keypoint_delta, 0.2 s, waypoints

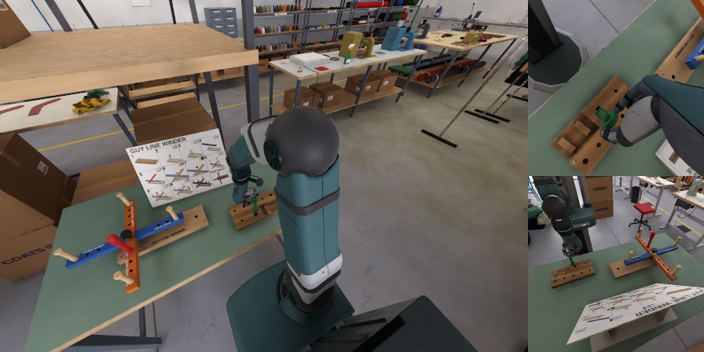R -47 611 438, 52 80 30, -69 60 -41, 15, tips 15 25 124, 15 66 125, 7 44 63. Base. Head -25 47. Camera 753, 0 73 69, 100 0 0

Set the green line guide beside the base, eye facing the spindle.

R471487482465509528490491533t501512497i502487497m500501499 B500500500 E501500
